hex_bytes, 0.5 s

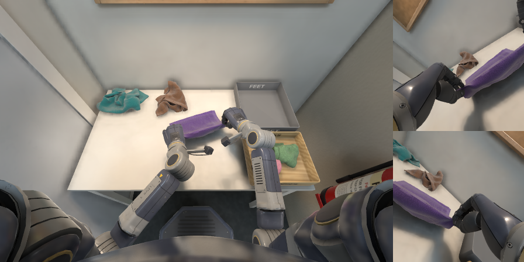R 130 594 420, -14 91 38, -31 -41 86, 0, tips 15 39 124, 22 46 124, 4 50 126, -13 47 122, -28 49 109. L -78 596 344, -10 91 39, 22 40 -89, 2, tips 15 -33 125, 21 -51 126, 3 -49 126, -13 -47 122, -28 -49 109. Base. Head 0 58. Camera 1508, 0 85 53, 100 0 0

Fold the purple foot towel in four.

8036A886181C80E805FFF80080080080080080080080080080080080080080080081994B8657E27FC803FFF800800800800800800800800800800800800800800800800800800800800
